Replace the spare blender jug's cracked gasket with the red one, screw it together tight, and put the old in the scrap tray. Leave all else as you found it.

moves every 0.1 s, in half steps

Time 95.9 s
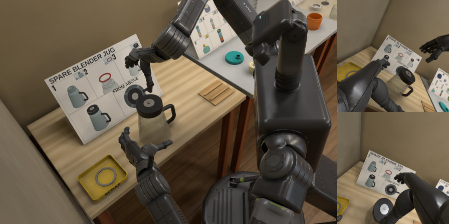C548 R463653421475597495445490583096t515481619i521613620m504613622r487613618l472611598e527601472 L469681383535535587593500463096t516527615i521379615m504379616r488379612l472384593e518683269

hold
hold
hold
hold
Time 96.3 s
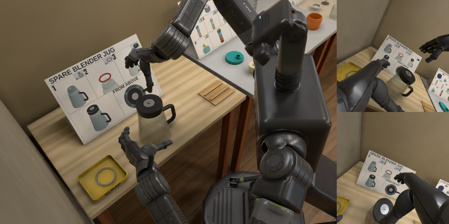C548 R463653421475597495445490583096t515481619i521613620m504613622r487613618l472611598e526601472 L469681383535535587593500463096t516527615i521379615m504379616r488379612l472384593e518683269

hold
hold
hold
hold
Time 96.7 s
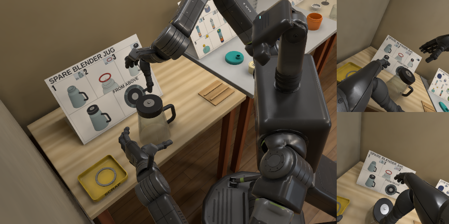C548 R463653421475597495445490583096t515481619i521613620m504613622r487613618l472611598e526601472 L469681383535535587593500463096t516527615i521379615m504379616r488379612l472384593e518683269

done
